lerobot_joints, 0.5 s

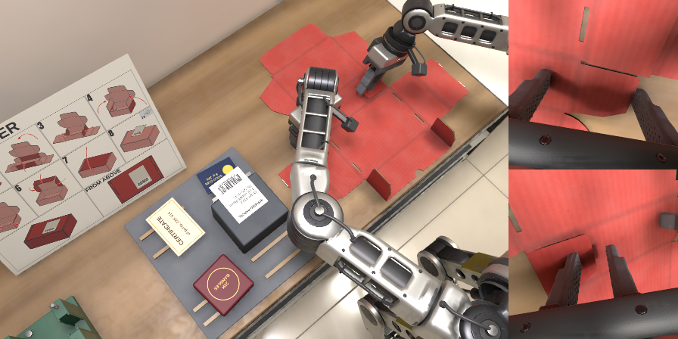R joints 82 23 -83 63 103 -75 33, 561 -63 29, -2 43 -90, -5 90 43, 29. L joints 89 21 -95 67 93 -83 48, 550 111 14, 0 -4 -100, -5 100 -4, 92. Torso joints 380. Camera 201 541 1059, 31 -23 -92, -59 -81 1
{"right_j1.pos": 82.2, "right_j2.pos": 23.1, "right_j3.pos": -82.9, "right_j4.pos": 62.8, "right_j5.pos": 102.9, "right_j6.pos": -75.0, "right_j7.pos": 33.4, "right_grip.pos": 27, "left_j1.pos": 89.2, "left_j2.pos": 20.9, "left_j3.pos": -95.1, "left_j4.pos": 66.6, "left_j5.pos": 92.9, "left_j6.pos": -83.0, "left_j7.pos": 48.4, "left_grip.pos": 83, "t1.pos": 380.2}

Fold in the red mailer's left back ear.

{"right_j1.pos": 81.8, "right_j2.pos": 22.9, "right_j3.pos": -83.0, "right_j4.pos": 62.4, "right_j5.pos": 102.8, "right_j6.pos": -74.8, "right_j7.pos": 33.0, "right_grip.pos": 27, "left_j1.pos": 89.7, "left_j2.pos": 23.0, "left_j3.pos": -92.2, "left_j4.pos": 67.7, "left_j5.pos": 95.3, "left_j6.pos": -82.8, "left_j7.pos": 46.7, "left_grip.pos": 83, "t1.pos": 380.0}
